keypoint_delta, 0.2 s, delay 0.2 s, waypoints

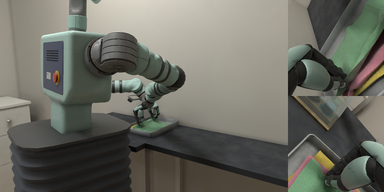R -33 391 1338, 0 100 0, -73 0 68, 0, tips 12 31 105, 15 40 105, 6 39 106. L 49 391 1444, 13 98 16, -81 1 59, 0, tips 11 -34 105, 19 -40 105, 4 -42 106. Base. Camera 429, 0 18 98, 100 2 0

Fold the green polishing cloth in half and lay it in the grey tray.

R500500500t502521492i501489495m498495497 L501500500475501518525500482t502518499i499478500m500482500
